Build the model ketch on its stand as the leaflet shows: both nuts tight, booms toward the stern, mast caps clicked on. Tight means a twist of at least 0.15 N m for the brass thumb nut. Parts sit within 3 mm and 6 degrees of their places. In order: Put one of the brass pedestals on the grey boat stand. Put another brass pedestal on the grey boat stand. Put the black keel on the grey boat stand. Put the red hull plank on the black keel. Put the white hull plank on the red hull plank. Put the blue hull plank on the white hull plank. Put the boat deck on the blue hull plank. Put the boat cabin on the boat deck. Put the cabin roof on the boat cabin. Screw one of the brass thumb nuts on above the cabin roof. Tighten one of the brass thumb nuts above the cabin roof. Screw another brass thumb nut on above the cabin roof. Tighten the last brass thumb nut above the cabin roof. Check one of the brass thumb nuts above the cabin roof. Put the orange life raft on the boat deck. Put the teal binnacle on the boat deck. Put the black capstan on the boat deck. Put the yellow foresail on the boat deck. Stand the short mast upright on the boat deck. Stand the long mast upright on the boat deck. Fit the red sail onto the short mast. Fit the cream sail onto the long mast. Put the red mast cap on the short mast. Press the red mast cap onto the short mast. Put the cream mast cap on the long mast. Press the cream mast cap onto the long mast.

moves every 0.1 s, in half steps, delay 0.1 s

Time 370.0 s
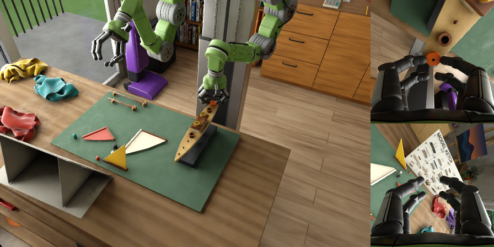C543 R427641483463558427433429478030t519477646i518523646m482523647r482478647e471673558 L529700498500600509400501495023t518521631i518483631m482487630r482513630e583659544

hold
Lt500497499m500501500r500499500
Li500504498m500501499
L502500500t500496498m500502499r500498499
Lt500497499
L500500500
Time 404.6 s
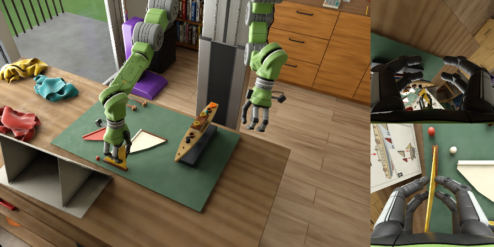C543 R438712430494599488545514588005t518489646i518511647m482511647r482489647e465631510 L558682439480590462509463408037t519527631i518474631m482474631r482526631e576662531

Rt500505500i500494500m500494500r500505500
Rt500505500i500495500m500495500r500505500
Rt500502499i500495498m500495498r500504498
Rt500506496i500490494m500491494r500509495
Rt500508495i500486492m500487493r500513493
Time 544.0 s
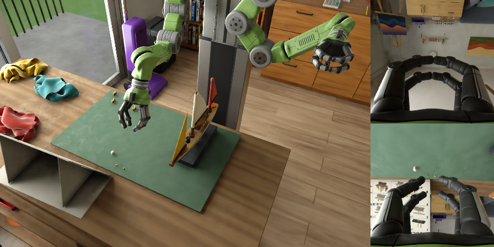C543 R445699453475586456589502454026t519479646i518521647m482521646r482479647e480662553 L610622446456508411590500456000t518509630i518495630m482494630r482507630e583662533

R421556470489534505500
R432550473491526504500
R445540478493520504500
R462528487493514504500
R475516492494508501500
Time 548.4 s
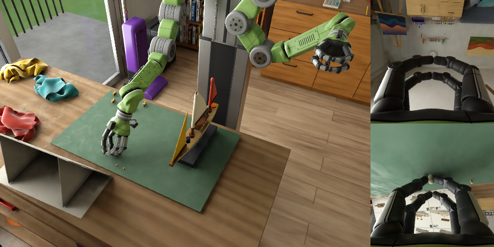C543 R426723446462582458574500433009t519486646i518511647m482506646r482494646e475664545 L610622446456508411590500456000t518509630i518495630m482494630r482506630e583662533

Rt500505498i500492497m500495497r500505497
Rm500495498
hold
Lt500498500
hold
Lt500498499
R500496500
R500478500
R502456501
R521436503498498500500
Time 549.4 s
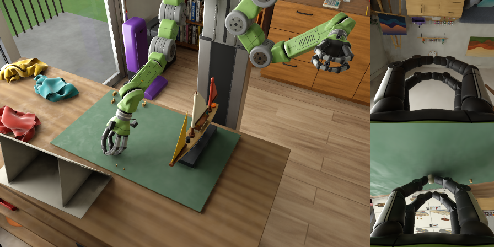C543 R426720445462582458574500433009t519486646i518511647m482506646r482494646e475664545 L610622446456508411590500456000t518508630i518495630m482494630r482506630e583662533

R542422504498496500500t500506498m500494497r500507497
R557412505500494500500t500507498i500490496m500492497r500508497e519482510 Le500502500
R565408505500494502500t500508497i500488495m500491496r500510496
R571408503500494502500t500509496i500486494m500489495r500511495
R571412503500494500500t500510496i500485493m500488494r500513494
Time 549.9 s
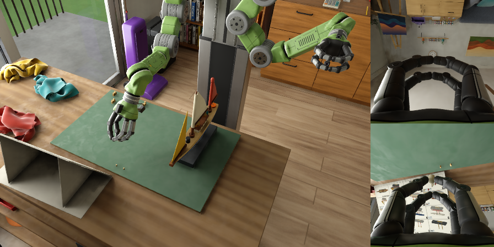C543 R439698446463581455577500437009t519486647i518511647m482506646r482494646e481661548 L610622446456508411590500456000t518508630i518495630m482494630r482506630e583662533

R571408503500494500500t500511495i500483492m500486493r500514493
R573410503500492500500
R573412505500492500500 Lt500499499
R573410505500492500500
R575410504500492500500
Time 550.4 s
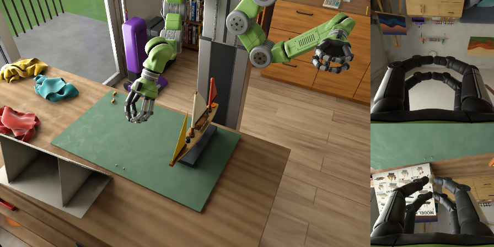C543 R459674447465581452581500442008t519487646i518511646m482506645r482495646e486654546 L610622446456508411590500456000t518508630i518495630m482494630r482506630e583662533

R577412504498492500500
R578414506499492502500
R578416506500492502500
R580416505500494500500
R583420504500494500500
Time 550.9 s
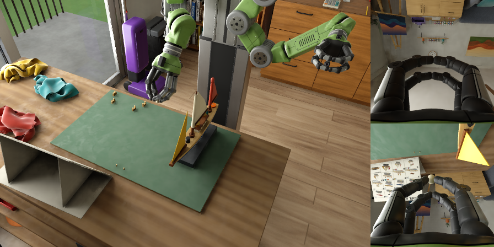C543 R480650447468580449585501448008t519487646i518511646m482506645r482495646e494644541 L610622446456508411590500456000t518508630i518495630m482494630r482506630e583662533

R585426504498492500500
R584436506498492500500t500509497i500486494m500489495r500511495
R578458506t500505498i500491496m500494497r500507497 Lr500499498
R567482506500496500500t500504498i500493497m500495498r500505498
R547516505t500505498e517498510 Lm500501499r500499499e500502500
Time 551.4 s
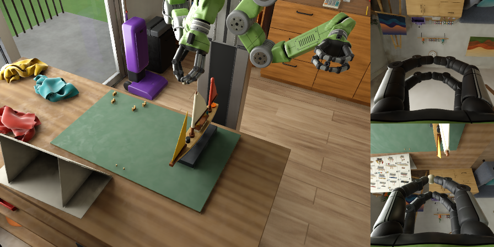C543 R504635448470579446588501453009t519486646i518511646m482506646r482495646e503635538 L610622446456508411590501456000t518508630i518495630m482494630r482507629e583662533

R528538504500498500500 Lr500498499
R511540503498498500500
R503532503
R499516504 Lm500502499
hold
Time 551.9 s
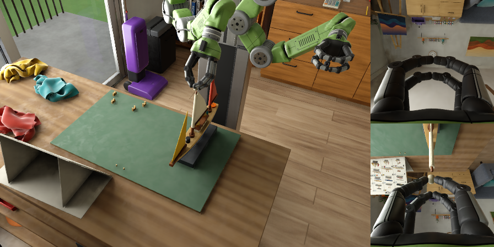C543 R508643448470578446589502454009t519486646i518511646m482507646r482494646e504639541 L610622446456508411590500456000t518508630i518495630m482493630r482507629e583662533

hold
hold
R499498502
hold
hold
Lr500497499
R499498504
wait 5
R500500502
R502502501502500500500
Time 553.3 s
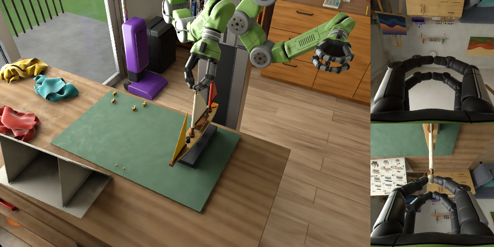C543 R508643448471578445589501454009t519486646i518511646m482507646r482494646e504639541 L610622446456508411590500456000t518508630i518495630m482493630r482506630e583662533

R502504501
R501504504
R499502504 Lr500498499
Lt500498499
hold
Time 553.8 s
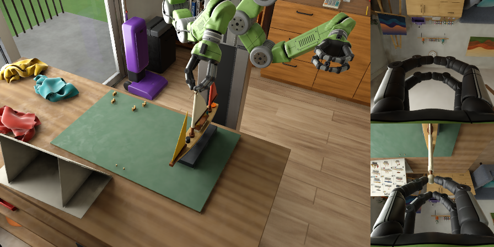C543 R508644448471579446589502454009t519486646i518511646m482507646r482494646e504639541 L610622446456508411590500456000t518508630i518495630m482493630r482506630e583662533

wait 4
R499500502
R499504502
R499504502
R499504502
R499504502t500507498i500491497m500493497r500507497
